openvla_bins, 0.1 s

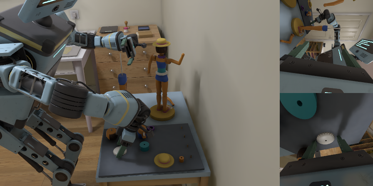R -85 235 1053, -38 81 44, 3 49 -87, 67. L -77 -219 1416, -15 54 -83, -27 -83 -50, 110. Base. Camera 741, -5 -87 -49

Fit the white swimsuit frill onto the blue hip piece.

128 128 128 128 128 128 152 128 128 128 128 128 128 255 128 128 128
